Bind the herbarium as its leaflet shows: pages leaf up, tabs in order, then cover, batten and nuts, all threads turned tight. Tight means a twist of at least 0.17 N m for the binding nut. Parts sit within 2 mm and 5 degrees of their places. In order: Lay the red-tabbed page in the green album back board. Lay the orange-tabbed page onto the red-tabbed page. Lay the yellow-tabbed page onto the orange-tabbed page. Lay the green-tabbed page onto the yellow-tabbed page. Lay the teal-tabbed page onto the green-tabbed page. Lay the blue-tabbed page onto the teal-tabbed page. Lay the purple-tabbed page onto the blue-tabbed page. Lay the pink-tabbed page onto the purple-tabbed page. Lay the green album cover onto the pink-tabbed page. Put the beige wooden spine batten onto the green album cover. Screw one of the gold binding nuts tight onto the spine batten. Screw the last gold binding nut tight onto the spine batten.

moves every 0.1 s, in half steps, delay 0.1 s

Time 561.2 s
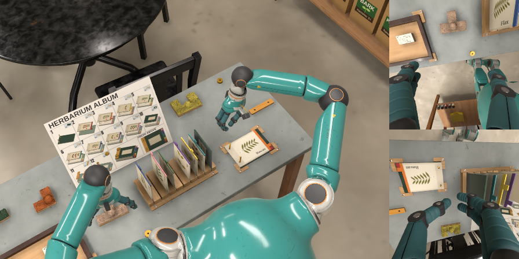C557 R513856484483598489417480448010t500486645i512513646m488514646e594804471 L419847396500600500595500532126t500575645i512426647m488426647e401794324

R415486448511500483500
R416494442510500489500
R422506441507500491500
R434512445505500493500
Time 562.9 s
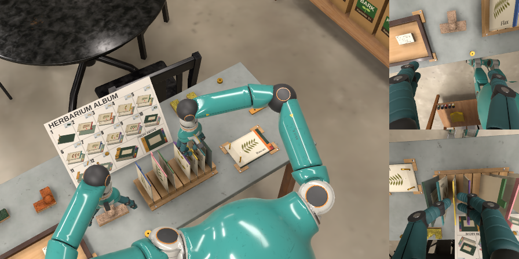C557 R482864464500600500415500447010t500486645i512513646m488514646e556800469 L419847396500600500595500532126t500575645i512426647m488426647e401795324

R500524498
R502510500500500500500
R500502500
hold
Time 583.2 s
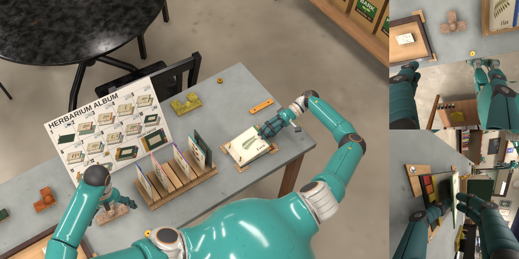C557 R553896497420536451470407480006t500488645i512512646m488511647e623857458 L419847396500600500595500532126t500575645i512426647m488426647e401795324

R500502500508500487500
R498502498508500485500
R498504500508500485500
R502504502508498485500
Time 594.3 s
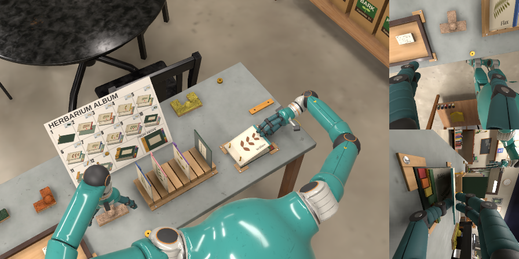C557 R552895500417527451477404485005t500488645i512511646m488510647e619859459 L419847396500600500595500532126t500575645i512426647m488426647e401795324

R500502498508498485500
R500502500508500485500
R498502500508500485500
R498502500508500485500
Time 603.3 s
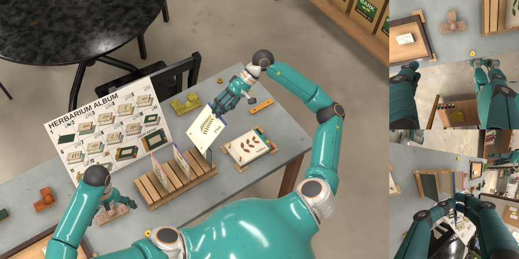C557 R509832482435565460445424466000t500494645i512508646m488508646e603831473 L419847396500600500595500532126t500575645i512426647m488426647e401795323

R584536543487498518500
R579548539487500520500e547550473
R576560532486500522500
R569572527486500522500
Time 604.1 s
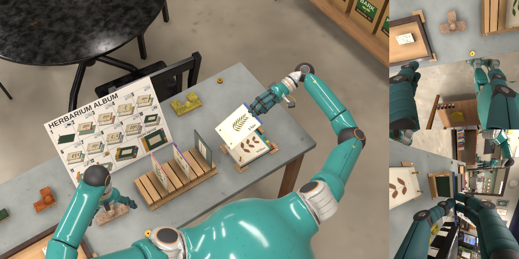C557 R542857496419532450473405483000t500494645i512508646m488508646e622853460 L419847396500600500595500532126t500575645i512426647m488426647e401795323

R543590509487498520500
R533584507489498519500
R520576503490500515500
R510560502493500509500
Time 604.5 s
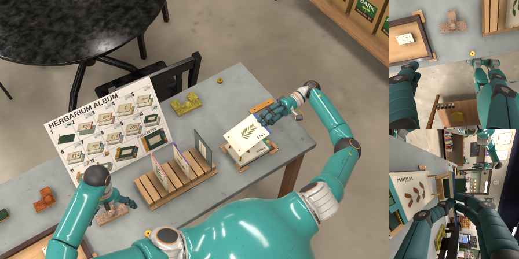C557 R551877498416514448488401492000t500494645i512508646m488508646e619864457 L419847396500600500595500532126t500575645i512426647m488426647e401795324

R504538501497500506500
R500518500
hold
hold
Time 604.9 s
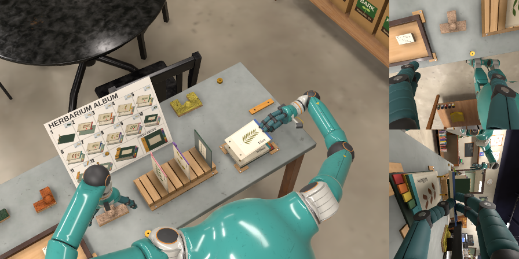C557 R553886499415508447493400496000t500494645i512508646m488508646e615869457 L419847396500600500595500532126t500575645i512426647m488426647e401795324

hold
R502506502
R502512502
R502514502500500502500
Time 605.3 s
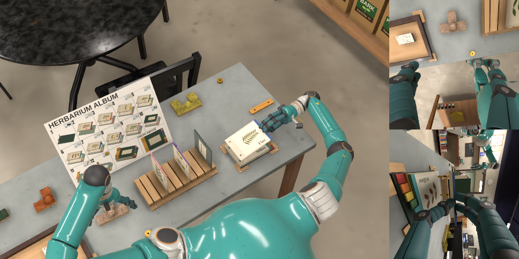C557 R553887499415508447493400496000t500494645i512508646m488508646e615869457 L419847396500600500595500532126t500575645i512426647m488426647e401795324

R502512502
R500510500
R500510500
R500514500502500498500
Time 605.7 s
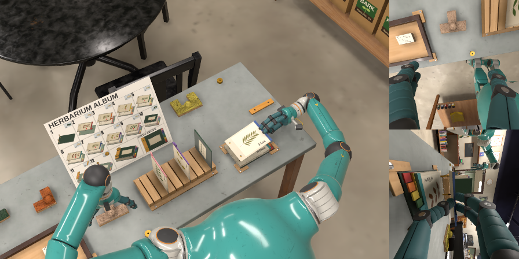C557 R553890499415507447494400496000t500494645i512508646m488508646e613870458 L419847396500600500595500532126t500575645i512426647m488426647e401795324

R500516500503500496500
R498518498503500496500
R498520500503500494500t500518491i500483492
R500514500503500496500
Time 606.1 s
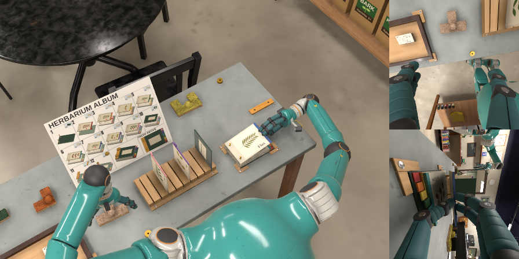C557 R553893499416510447492401494000t500494645i512508646m488508646e613870458 L419847396500600500595500532126t500575645i512426647m488426647e401795324

hold
hold
hold
R500500500503500494500t500510495i500491496m500491496
R498500500505500491500t500500499i500499500m500499500
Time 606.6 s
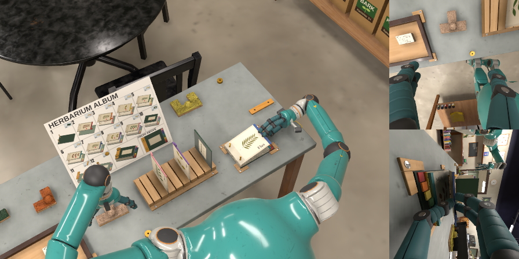C557 R553895499416512448490401493000t500493645i512508646m488508646e613871458 L419847396500600500595500532126t500575645i512426647m488426647e401795324

R498500500508500487500t500498500i500501500m500501500
R500500498508500485500t500498500i500503500m500503500
R498500498508500487500t500497500i500504500m500504500
R498502500508500487500t500495500i500505500m500505500
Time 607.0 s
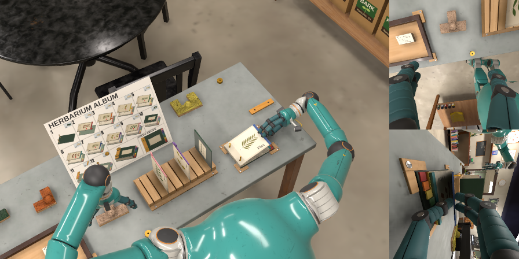C557 R553895499417522448481403488001t500491645i512509646m488509647e616868457 L419847396500600500595500532126t500575645i512426647m488426647e401795324

R500500500508500485500i500503500m500503500
R500500500508500485500i500501500
R498500500508500485500
R498502500508500487500
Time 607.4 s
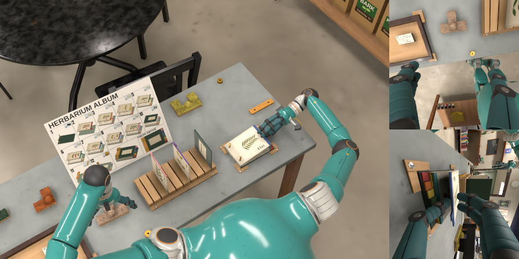C557 R553895499420534450471406481010t500486646i512513646m488513647e619865457 L419847396500600500595500532126t500575645i512426647m488426647e401795324

R498502500508500487500
R498502498508500485500
R498500498510500485500
R502500500508500487500e507492497
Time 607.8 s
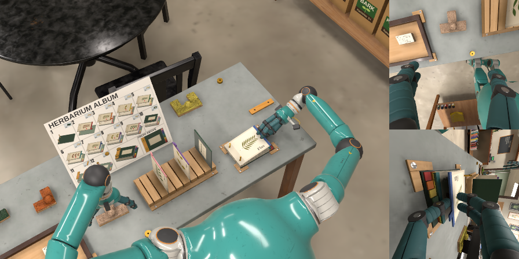C557 R552896499425546453461411476010t500485646i512513646m488513647e622862456 L419847396500600500595500532126t500575645i512426647m488426647e401795324

R509502505508500489500
R518500513508500487500
R527492518508500487500
R529474519508500485500
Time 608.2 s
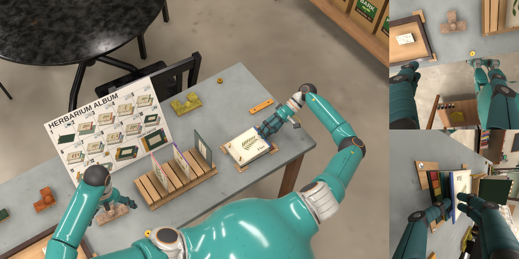C557 R554897500430556456453417470010t500485646i512513646m488513647e623860456 L419847396500600500595500532126t500575645i512426647m488426647e401795324

R513448506511500479500
R491422495516500474500
R468412485519500471500
R451414478519500469500
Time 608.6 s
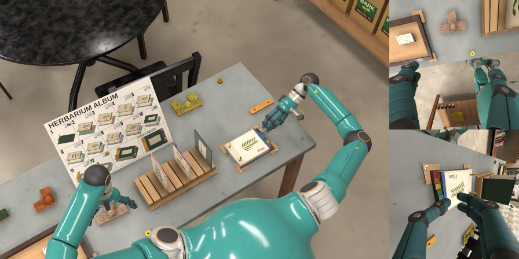C557 R557886502439570462441428463010t500485646i512513646m488513647e626850458 L419847396500600500595500532126t500575645i512426647m488426647e401795324

R434426471519500471500
R420438467518500473500
R410450466516500474500
R406454465516500474500
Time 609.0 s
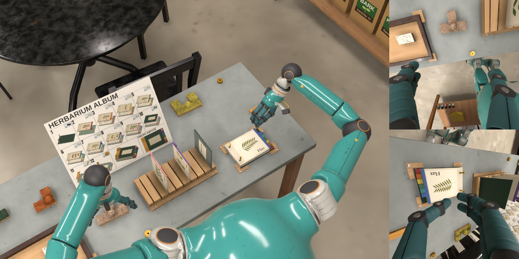C557 R543869496457586473427450454010t500486646i512513646m488513647e622839463 L419847396500600500595500532126t500575645i512426647m488426647e401795324

R404456465516500476500
R404458465516500476500
R405458463514500476500e394444534
R405460463514500476500e395418522
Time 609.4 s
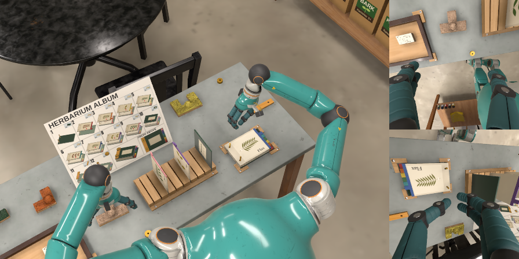C557 R523860488475595484419470449010t500486646i512513646m488513647e602832473 L419847396500600500595500532126t500575645i512426647m488426647e401795324

R405466461514500478500e395412510
R404474455513500482500e393422500
R404484453510500487500e394442492
R406496451507500491500e399462486
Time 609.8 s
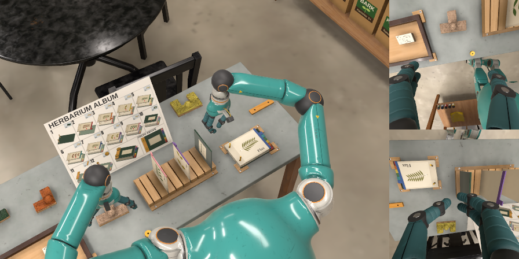C557 R501853479492599494416490447010t500486646i512513646m488513647e578814476 L419847396500600500595500532126t500575645i512426647m488426647e401795324

R407504447505500493500e398482482
R409506447505500495500
R419510451505500497500
R431514459503500496500
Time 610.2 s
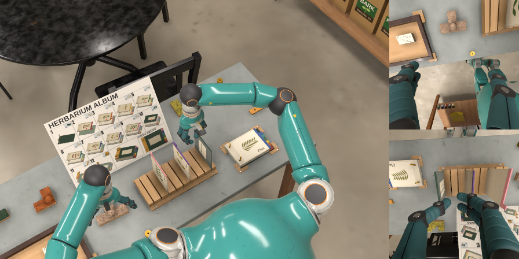C557 R481853468498600499415498447010t500486646i512513646m488513647e555808472 L419847396500600500595500532126t500575645i512426647m488426647e401795324

R459520475
R483524491
R496516499
R500506500
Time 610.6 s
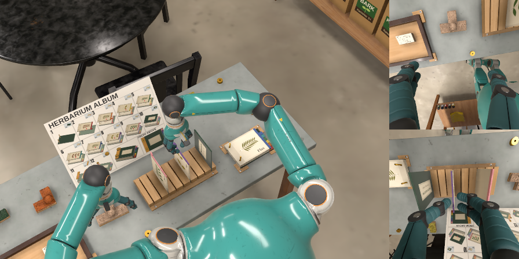C557 R471857462500600500415500447010t500486646i512513646m488513647e544810468 L419847396500600500595500532126t500575645i512426647m488426647e401795324

hold
hold
hold
R504514503502500500500
R506530503
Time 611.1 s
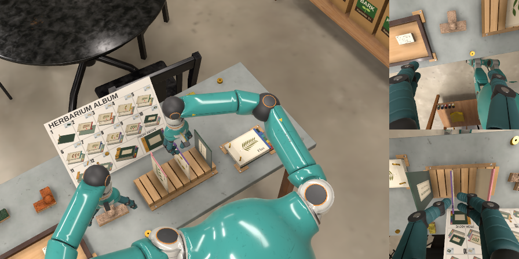C557 R471858462500600500415500447010t500486646i512513646m488513647e544810468 L419847396500600500595500532126t500575645i512426647m488426647e401795324

R506536503
R504536503
R502532500
R500524498
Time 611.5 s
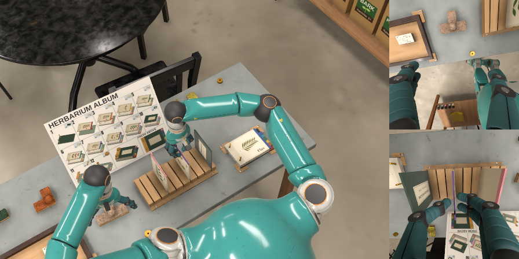C557 R472865463500600501415500447010t500486646i512513646m488513647e545814470 L419847396500600500595500532126t500575645i512426647m488426647e401795324

R500512500
hold
R500500500
Rt500505500i500496500m500495500
hold
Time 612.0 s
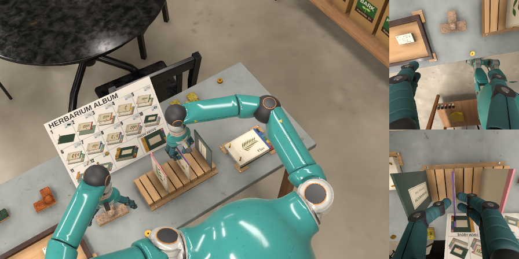C557 R472868463500600500415500447010t500486646i512513646m488513647e546815470 L419847396500600500595500532126t500575645i512426647m488426647e401795324

Rt500505500i500495500m500495500
Rt500505500i500495500m500494500
Rt500505500i500495500
Rt500502499i500499500m500498499
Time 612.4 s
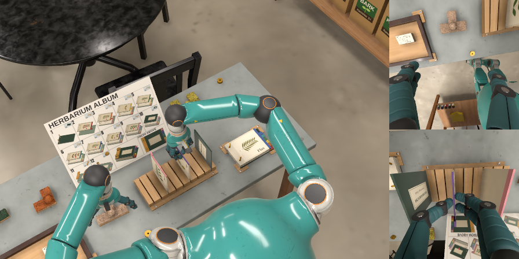C557 R472868463500600500415500447001t500491646i512509647m488508647e546815470 L419847396500600500595500532126t500575645i512426647m488426647e401795324

Rt500509495i500494497m500493496
Rt500516491i500488494m500487493
Rt500521488i500484492m500483492
R500490500m500484492
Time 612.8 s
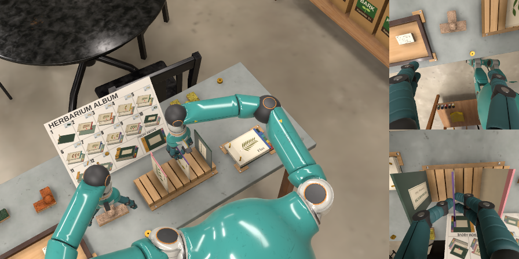C557 R472868463500600500415500447000t500492645i512507646m488507647e546815470 L419847396500600500595500532126t500575645i512426647m488426647e401795324

R500474500
R500454500m500484492
R502436500498500500500
R503418505497500504500
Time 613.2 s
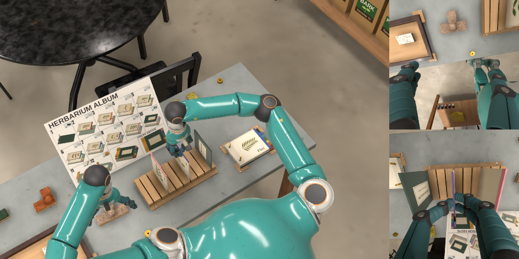C557 R472863463500600500415500447000t500493645i512507646m488507646e545812469 L419847396500600500595500532126t500575645i512426647m488426647e401795324

R507406507495500507500e520442491
R517406511490500515500e537444498
R530416517484500522500
R539432524481500529500
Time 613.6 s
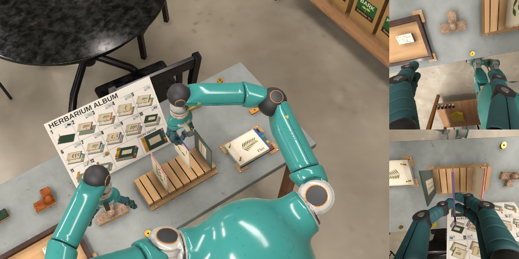C557 R474843464493600496415492447000t500493645i512507646m488507646e550801468 L419847396500600500595500532126t500575645i512426647m488426647e401795324

R542444527479500531500
R552460530479500531500
R563478536479500531500
R579496541479500531500
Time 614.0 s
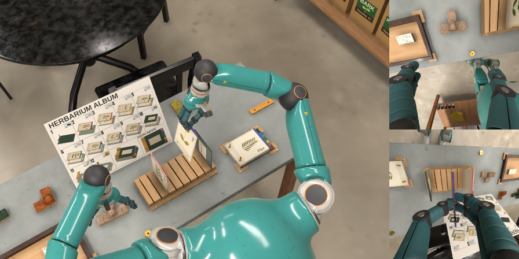C557 R483830470471594482420466450000t500493645i512507646m488507646e568803473 L419847396500600500595500532126t500575645i512426647m488426647e401795323

R590512546479500531500
R594522549479500529500
R594528547479500529500
R592530545481498531500
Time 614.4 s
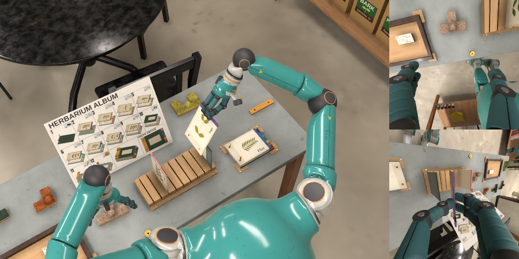C557 R502831480450581469431441458000t500493645i512507646m488507646e594815474 L419847396500600500595500532126t500575645i512426647m488426647e401795323

R592534545481498531500
R590542544479500531500
R585552540479500531500
R580564535481500529500
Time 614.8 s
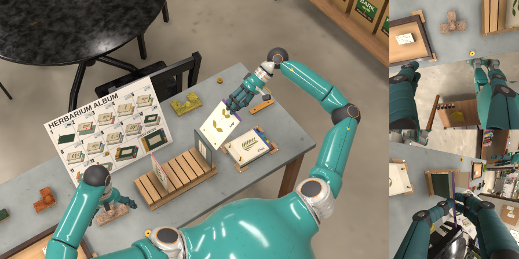C557 R522839489433561458448421468000t500493645i512507646m488507646e614828468 L419847396500600500595500532126t500575645i512426647m488426647e401795323

R573574527482500527500
R567580523482498526500
R560586517484498526500
R555592513486500524500
